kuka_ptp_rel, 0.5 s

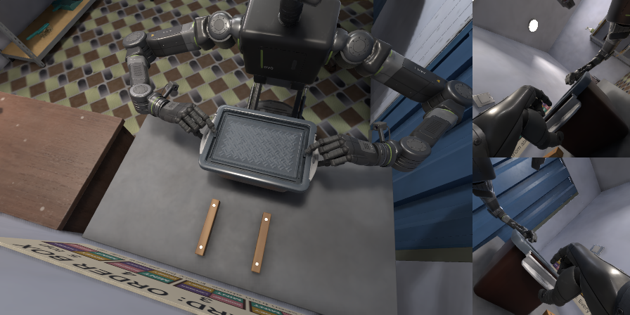R joints 71 74 -49 114 163 -40 -87, 489 -157 132, 30 75 -59, 0 62 79, 38, tips 15 10 125, 15 83 126, 6 43 74, -10 40 66, -22 39 59. L joints 68 74 -46 114 162 -41 -87, 489 162 132, 31 -75 -59, 0 62 -79, 38, tips 15 -11 124, 15 -84 125, 6 -44 74, -10 -40 66, -22 -39 60. Torso joints 102. Base. Camera 782 39 666, -40 -15 -90, -27 96 -4

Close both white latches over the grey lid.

R: PTP_REL {A1 -1.69, A2 -1.45, A3 8.57, A4 -0.69, A5 -5.86, A6 -2.49, A7 9.82}
R: GRIP(36.5)
R: SET_thumb({thumb_x -0.3, thumb_y 1.3, thumb_z -0.1})
L: PTP_REL {A1 -1.65, A2 -1.57, A3 8.53, A4 -0.80, A5 -5.79, A6 -2.63, A7 9.69}
L: GRIP(38.0)
